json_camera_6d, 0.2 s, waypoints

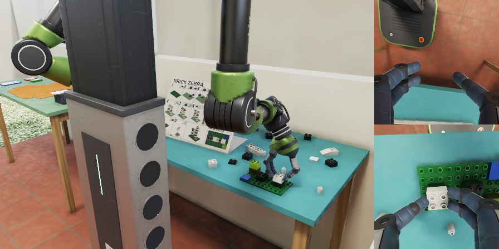R 320 176 1033, -1 92 39, -77 -25 59, 25, tips 0 -19 144, 12 23 146, -12 22 146. L -201 48 1150, 2 94 35, -78 -20 59, 50, tips 0 34 145, 12 -33 146, -12 -33 146. Base. Camera 581, -2 -94 -35
{"right": {"position": [0.320, 0.176, 1.033], "rotation": [-0.638, 0.293, -0.712, -0.770, -0.251, 0.587], "gripper": 0.025, "thumb": [0.000, -0.019, 0.144], "index": [0.012, 0.023, 0.146], "middle": [-0.012, 0.022, 0.146]}, "left": {"position": [-0.201, 0.048, 1.150], "rotation": [-0.622, 0.285, -0.729, -0.783, -0.202, 0.589], "gripper": 0.050, "thumb": [0.000, 0.034, 0.145], "index": [0.012, -0.033, 0.146], "middle": [-0.012, -0.033, 0.146]}, "base": [0.000, 0.000, 0.000]}

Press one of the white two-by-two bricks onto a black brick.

{"right": {"position": [0.320, 0.176, 1.033], "rotation": [-0.638, 0.290, -0.713, -0.770, -0.251, 0.587], "gripper": 0.010, "thumb": [0.000, 0.010, 0.129], "index": [0.012, -0.002, 0.136], "middle": [-0.012, -0.003, 0.136]}, "left": {"position": [-0.200, 0.048, 1.150], "rotation": [-0.622, 0.285, -0.729, -0.783, -0.202, 0.589], "gripper": 0.050, "thumb": [0.000, 0.034, 0.145], "index": [0.012, -0.033, 0.147], "middle": [-0.012, -0.033, 0.147]}, "base": [0.000, 0.000, 0.000]}
